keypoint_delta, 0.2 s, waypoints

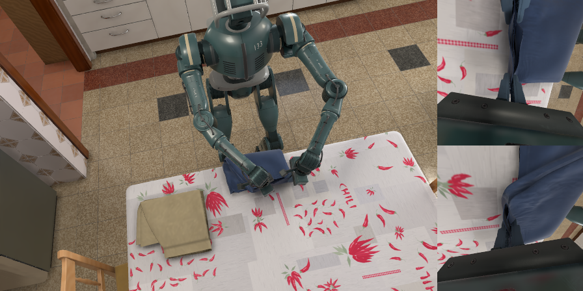R 53 1345 595, 15 96 23, -44 -14 89, 7. L 163 1346 624, -26 96 11, -8 -13 99, 5. Base. Camera 1404, -9 85 51, 99 11 0

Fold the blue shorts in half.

R502506491498499505502501497 L502507493500501495500499505 B500500500
